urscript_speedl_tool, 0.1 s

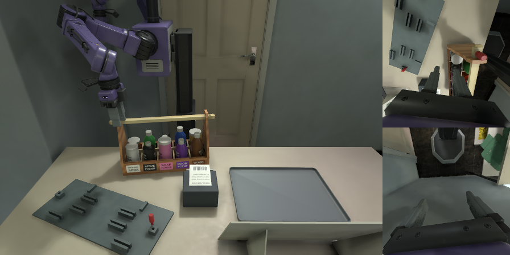R -494 219 1416, 0 100 0, 11 0 -99, 94. L -259 384 743, 7 100 0, 12 -1 99, 33. Base. Camera 640, 0 49 87, 100 1 0

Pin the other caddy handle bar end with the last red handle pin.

speedl(in_tool([0.000, 0.000, 0.000, 0.00, 0.00, 0.00]), a=5) # right
rq_move(0) # right
speedl(in_tool([-0.092, -0.105, 0.071, 0.08, -0.14, 0.65]), a=5) # left
rq_move(165) # left
set_base([0.000, 0.000, 0.00])
